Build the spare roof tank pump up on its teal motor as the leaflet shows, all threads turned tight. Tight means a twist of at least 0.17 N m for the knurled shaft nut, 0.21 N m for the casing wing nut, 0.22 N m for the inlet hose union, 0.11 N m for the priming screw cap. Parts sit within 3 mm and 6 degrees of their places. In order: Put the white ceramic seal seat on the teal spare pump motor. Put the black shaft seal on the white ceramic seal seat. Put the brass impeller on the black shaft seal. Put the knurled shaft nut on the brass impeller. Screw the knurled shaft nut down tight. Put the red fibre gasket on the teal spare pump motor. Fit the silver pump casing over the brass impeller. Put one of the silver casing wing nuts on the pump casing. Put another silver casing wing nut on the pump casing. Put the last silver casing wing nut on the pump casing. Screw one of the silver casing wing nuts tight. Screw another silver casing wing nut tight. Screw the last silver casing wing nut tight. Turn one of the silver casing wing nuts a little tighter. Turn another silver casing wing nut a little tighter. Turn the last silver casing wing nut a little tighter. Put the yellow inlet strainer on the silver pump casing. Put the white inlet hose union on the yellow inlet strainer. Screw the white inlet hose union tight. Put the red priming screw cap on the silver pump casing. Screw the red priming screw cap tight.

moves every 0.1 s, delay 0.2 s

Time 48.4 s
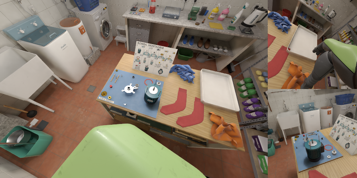C560 R662623278500600500555500584096t515488623i521606624m504606625r487607622e617523219 E533559

hold
B500500503
B500500511
B500500522
R499500502 B500500534
B500500544
R499500503 B500500553
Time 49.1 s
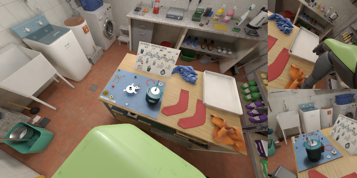C560 R662623279500600500555500584096t515488623i521606624m504606625r487607622e617523218 E533559

B500500560
B500500567
B500500572
R499499501 B500500577
B500500579
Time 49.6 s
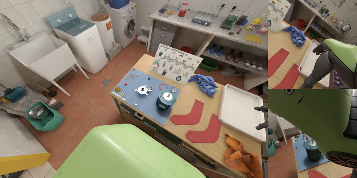C560 R662623279500600500555500584096t515488623i521606624m504606625r487607622e617522216 E533559

B500500579
B500500579
B500500577
B500500572
B500500567
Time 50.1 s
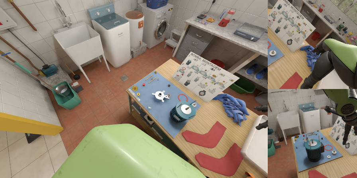C560 R662623279500600500555500584096t515488623i521606624m504606625r487607622e617522216 E533559

B500500560
B500500551
R500500499 B500500542
R500500498 B500500532
B500500522
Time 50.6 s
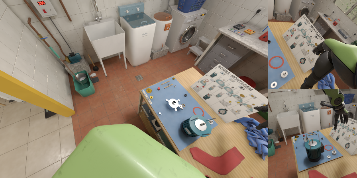C560 R662623279500600500555500584096t515488623i521606624m504606625r487607622e617522217 E533559

B500500510
R500500498
hold
R500499499
hold
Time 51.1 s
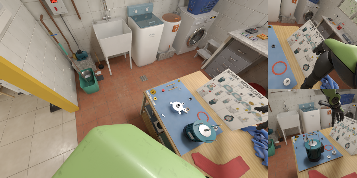C560 R662623278500600500555500584096t515488623i521606624m504606625r487607622e617523219 E533559

hold
hold
E489499
E465498
E432496
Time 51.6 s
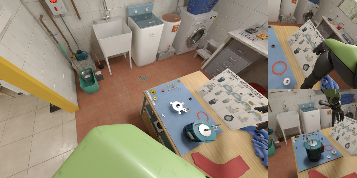C560 R662623279500600500555500584096t515488623i521606624m504606625r487607622e617523219 E533559

E399494
E375492
E362491
E364491
E380492
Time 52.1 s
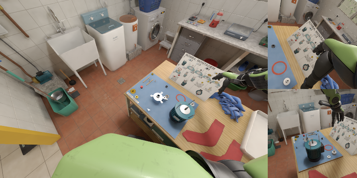C558 R626623345500600500513500599096t515488623i521606624m504606625r487607622e612523271 E507557

E408494
E444496
hold
hold
hold
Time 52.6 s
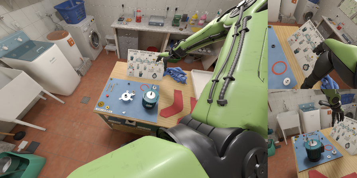C556 R551624394500600500460500592096t515488623i521606624m504606625r487607622e576524323 E477555

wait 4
Ri499500500m500493500r500499500
Ri497500500m500467494r500480501
Ri495500500m501445473r501448487
Ri495500500m502449457r502438457
Rm502473461r502459447
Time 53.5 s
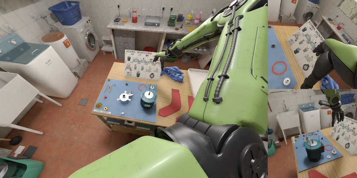C556 R548624395500600500458500591096t515488623i520606624m504594625r487601622e574524325 E475555

Rm501492478r502486461
Rm500498492r501498487
Rm500499495r500500495
hold
hold
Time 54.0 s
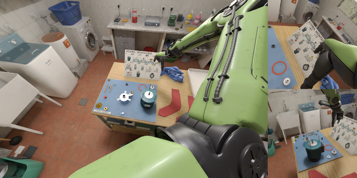C556 R548624395500600500459500591072t515488623i515605624m506544578r490540569e574524325 E475555

hold
hold
R501497495502498501500t500505502i500489502
R502494490505495502500t500512501i500483498
R504490485506491503500i500484496
R505488484506487504500t500511499i500488488
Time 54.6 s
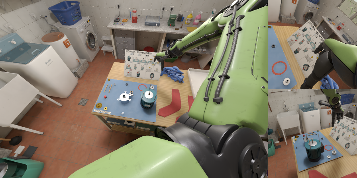C556 R548624394500600501457499590069t515489623i515603624m506543575r490540566e576524324 E475555

R503489486505485504500t500510494i501488485
R502491489503484503500t500512487i501489488
R501492492501483502500t501511484i501497494
R501492493500483501500t501511488i501498499
R501493492499483500500t499502501i500495499m500500499r500500499
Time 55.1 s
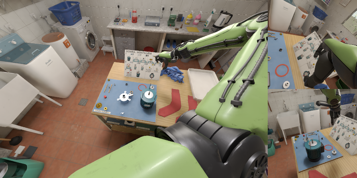C556 R549618387492599510438488577036t516509619i516576609m506543575r490540566e590527314 E475555

R501493492499484499500t499507503i501488497m500500497r500500497
R501493493499484498500t500502498i500499500m500501500r501500500
R501493493498484497500t501500495m500500501r500500501
R500494493497484496500
R500494493498484496500t500501498
